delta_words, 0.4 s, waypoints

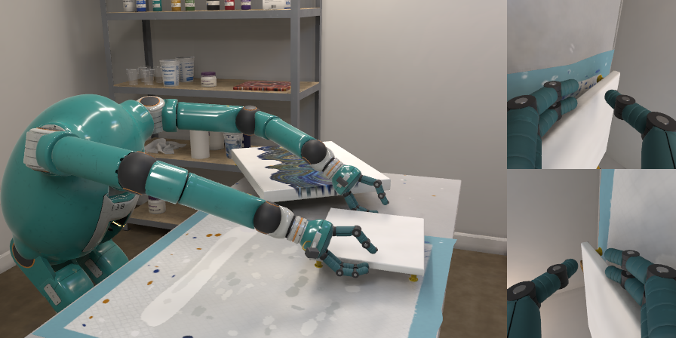R 235 541 1084, 92 34 -21, -33 94 8, 30, tips 0 -24 145, 12 23 147, -12 24 147. L 333 546 1410, 72 58 -37, 56 -81 -19, 30, tips 0 24 146, 12 -23 147, -12 -24 147. Camera 1404, -1 29 96, 100 2 0

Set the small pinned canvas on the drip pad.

R left 67 up 25 near 17 tipaway 1 close 2t500500500i500500500m500496499 L left 72 up 29 near 35 tipnear 1 cw 1 close 2t500500500i500500500m500504500
